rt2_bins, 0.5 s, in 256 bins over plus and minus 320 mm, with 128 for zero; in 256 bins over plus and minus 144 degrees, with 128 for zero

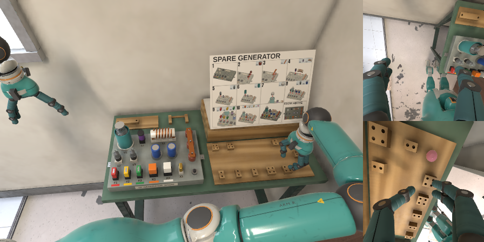R 326 -634 887, 0 1 -100, -96 -27 0, 34, tips 0 -26 145, 12 25 146, -12 25 147. L 507 215 1110, 0 0 -100, 0 -100 0, 126, tips 0 75 145, 12 -74 147, -12 -74 147. Base. Camera -43 -159 1621, 65 -10 -75, -17 -99 -1

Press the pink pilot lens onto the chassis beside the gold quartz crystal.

0 126 106 124 128 128 130 187 128 128 128 128 128 128 128 128 128 128 128 128 128 128 128 0 128 128 128 128 128 128 128 128 128 128 128 128
